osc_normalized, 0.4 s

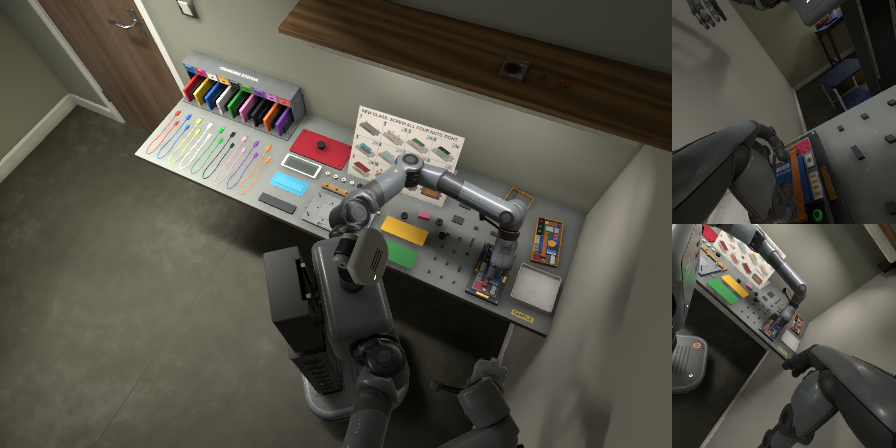R 276 -318 1179, -4 -24 -97, 65 73 -21, 96, tips 17 -13 122, 29 106 123, 6 107 125, -18 107 121. L 526 64 853, -5 -12 -99, 42 90 -13, 15, tips 17 -25 108, 26 -68 109, 6 -44 75, -13 -40 67. Base. Camera 14 -427 2304, 2 48 -88, 98 -20 -8

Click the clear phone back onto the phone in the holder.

[0.000, 0.000, 0.000, 0.000, 0.000, 0.000, -1.00, 0.000, 0.000, 0.000, 0.000, 0.000, 0.000, 0.000, 0.000, 0.000, 0.000, 0.000, 0.000, 0.343, 0.413, 0.016, 0.070, -0.018, 0.518, 0.65, 0.000, 0.000, 0.000, 0.000, 0.000, 0.000, 0.000, 0.000, 0.000, 0.000, 0.000, 0.000, 0.000, 0.000, 0.000]
